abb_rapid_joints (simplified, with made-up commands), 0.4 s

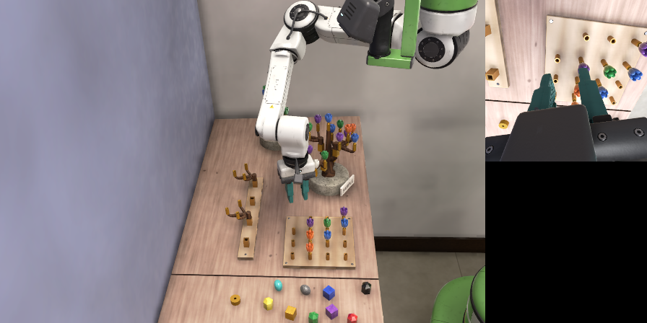R joints 13 93 -123 107 -98 58 -28, 643 217 147, 0 -1 -100, -83 -56 0, 32. Torso joints 533. Base. Camera 246 1300 1149, 37 -71 -60, -92 -39 -10
MoveAbsJ [13.2,92.5,-122.8,107.5,-98.1,58.4,-28.1], v10, fine, tool0;
g_MoveTo 31.8;
Set_torso [532.8];
Set_base [0.0,0.0,0.0];

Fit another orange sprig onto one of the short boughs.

MoveAbsJ [8.8,91.0,-124.1,106.4,-99.5,57.1,-41.6], v80, fine, tool0;
Set_base [0.1,-0.1,0.0];
